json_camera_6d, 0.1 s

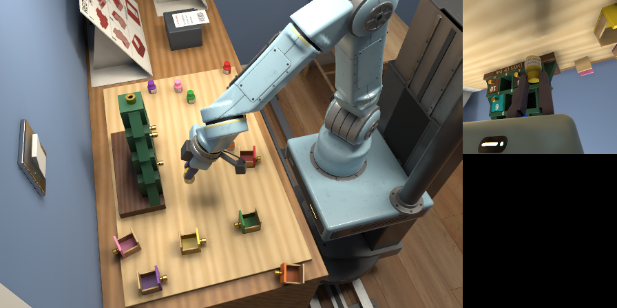R -97 44 931, -43 57 70, 8 79 -60, 17. Camera 1678, 0 -61 -79
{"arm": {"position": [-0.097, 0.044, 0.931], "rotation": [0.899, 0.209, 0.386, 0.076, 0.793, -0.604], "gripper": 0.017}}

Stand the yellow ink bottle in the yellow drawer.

{"arm": {"position": [-0.093, 0.085, 0.896], "rotation": [0.895, 0.173, 0.411, 0.123, 0.790, -0.601], "gripper": 0.014}}
